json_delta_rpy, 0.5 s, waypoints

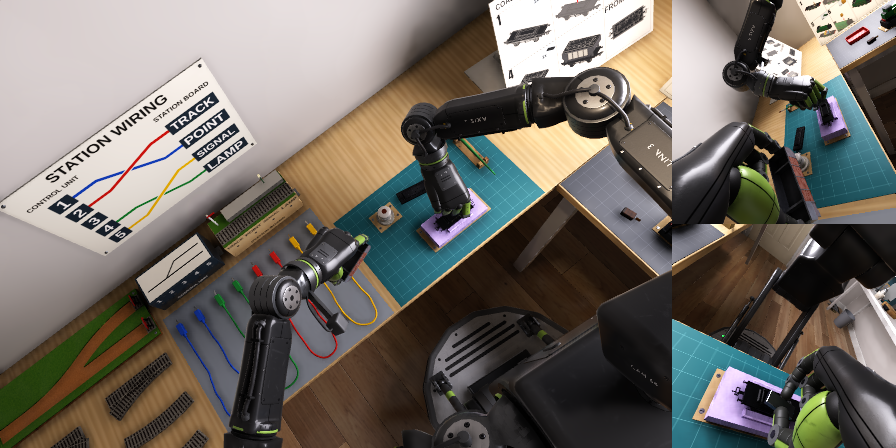R 426 -45 827, -6 0 -100, -99 10 6, 3, tips 18 33 107, 19 57 108, 6 45 62, -10 43 56, -22 42 51. L 414 208 941, 7 -19 -98, -36 91 -20, 58, tips 15 4 124, 15 -93 127, 7 -45 63, -10 -43 56, -22 -42 51. Base. Camera 151 237 1825, 36 -4 -93, -51 -84 -16

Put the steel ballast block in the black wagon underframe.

{"right": {"position": {"x": -11.7, "y": 5.5, "z": -3.9}, "rotation": {"roll": 0.0, "pitch": 0.1, "yaw": 12.6}, "grip": 0.00, "thumb": {"thumb_x": -0.1, "thumb_y": 4.3, "thumb_z": -2.7}, "index": {"index_x": 0.9, "index_y": -4.8, "index_z": -2.5}, "middle": {"middle_x": 0.0, "middle_y": -0.8, "middle_z": 0.5}, "ring": {"ring_x": -0.2, "ring_y": 0.3, "ring_z": -0.1}, "little": {"little_x": 0.7, "little_y": -1.1, "little_z": 1.1}}, "left": {"position": {"x": 0.2, "y": -0.2, "z": 0.0}, "grip": 0.45, "thumb": {"thumb_x": 0.3, "thumb_y": -10.1, "thumb_z": 0.8}, "index": {"index_x": -0.3, "index_y": 8.3, "index_z": 1.1}, "middle": {"middle_x": 0.0, "middle_y": 0.0, "middle_z": -0.1}, "ring": {"ring_x": 0.5, "ring_y": 1.2, "ring_z": 1.0}, "little": {"little_x": 0.5, "little_y": -0.1, "little_z": 0.3}}, "base": {"forward": 0.1, "left": 0.0, "turn_left": 0.0}}
